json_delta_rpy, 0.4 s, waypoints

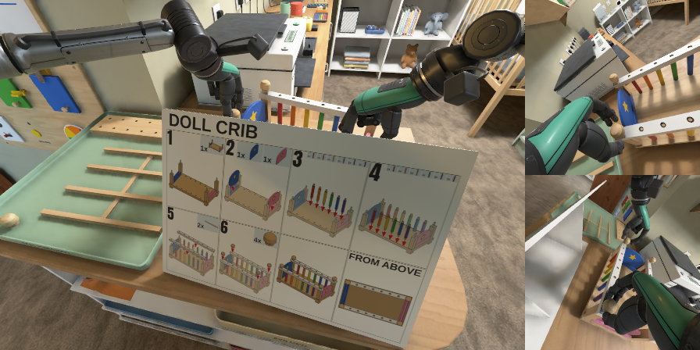R 558 -87 156, -2 0 -100, 36 93 0, 21, tips 15 28 124, 24 64 125, 6 65 125, -11 43 56, -22 42 51. L 644 192 160, 2 -1 -100, -100 -3 -2, 33, tips 15 -22 124, 24 -71 126, 7 -70 126, -10 -40 65, -22 -40 58. Base. Head 11 34. Camera 172 17 453, 68 16 -71, 19 -98 -4

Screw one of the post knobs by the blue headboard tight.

{"right": {"position": {"x": 0.0, "y": -0.1, "z": -0.1}, "grip": 0.06, "thumb": {"thumb_x": 0.0, "thumb_y": 9.0, "thumb_z": -2.0}, "index": {"index_x": -1.0, "index_y": -4.0, "index_z": -1.0}, "middle": {"middle_x": -0.1, "middle_y": -6.2, "middle_z": -2.2}, "ring": {"ring_x": -0.2, "ring_y": 0.3, "ring_z": -0.4}, "little": {"little_x": 0.6, "little_y": -0.4, "little_z": 0.3}}, "left": {"position": {"x": -0.5, "y": -1.1, "z": 0.5}, "rotation": {"roll": 0.1, "pitch": 0.1, "yaw": -0.2}, "grip": 0.22, "thumb": {"thumb_x": 0.0, "thumb_y": -8.0, "thumb_z": 0.0}, "index": {"index_x": 0.0, "index_y": 7.2, "index_z": 0.0}, "middle": {"middle_x": 0.0, "middle_y": 6.0, "middle_z": 0.0}, "ring": {"ring_x": 0.0, "ring_y": -0.2, "ring_z": 0.9}, "little": {"little_x": 1.2, "little_y": 1.0, "little_z": 2.3}}, "base": {"forward": 0.1, "left": -0.1, "turn_left": 0.0}}
